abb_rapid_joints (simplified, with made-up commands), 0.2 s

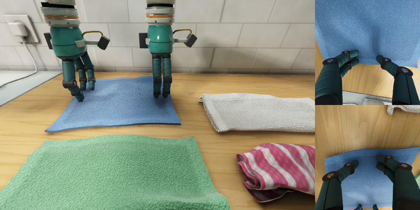R joints 92 23 -80 62 92 -83 -130, 529 -5 905, -2 0 -100, -99 -11 2, 40, tips 0 -29 145, 12 28 146, -12 28 147. L joints 106 50 -112 86 -72 61 -124, 516 196 904, 2 5 -100, -99 -12 -3, 40, tips 0 29 145, 12 -28 146, -12 -28 146. Torso joints 486. Base. Head 0 33. Camera 197 0 1063, 84 0 -54, 0 -100 0
T_ROB_R: MoveAbsJ [92.4,23.2,-79.7,61.9,91.8,-83.0,-129.6], v10, fine, tool0;
T_ROB_R: g_MoveTo 40.2;
T_ROB_R: Set_thumb [0.0,-29.3,145.4];
T_ROB_R: Set_index [11.5,27.7,146.5];
T_ROB_R: Set_middle [-11.5,28.4,146.6];
T_ROB_L: MoveAbsJ [105.8,50.0,-112.4,86.2,-72.2,61.4,-123.5], v10, fine, tool0;
T_ROB_L: g_MoveTo 40.0;
T_ROB_L: Set_thumb [0.0,29.3,145.1];
T_ROB_L: Set_index [11.5,-27.6,146.2];
T_ROB_L: Set_middle [-11.5,-27.9,146.4];
Set_torso [486.3];
Set_base [0.0,0.0,0.0];
Set_head [0.0,33.0];

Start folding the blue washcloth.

T_ROB_R: MoveAbsJ [92.0,23.1,-79.9,61.7,91.5,-82.6,-129.7], v30, fine, tool0;
T_ROB_R: g_MoveTo 40.4;
T_ROB_R: Set_thumb [0.0,-30.1,145.3];
T_ROB_R: Set_index [11.5,27.8,146.4];
T_ROB_R: Set_middle [-11.5,29.2,146.3];
T_ROB_L: MoveAbsJ [105.3,49.8,-112.5,86.1,-72.6,60.9,-123.4], v30, fine, tool0;
T_ROB_L: g_MoveTo 40.3;
T_ROB_L: Set_thumb [0.0,29.3,145.2];
T_ROB_L: Set_index [11.5,-27.3,146.5];
T_ROB_L: Set_middle [-11.5,-27.6,146.5];
Set_base [-0.2,0.0,0.0];
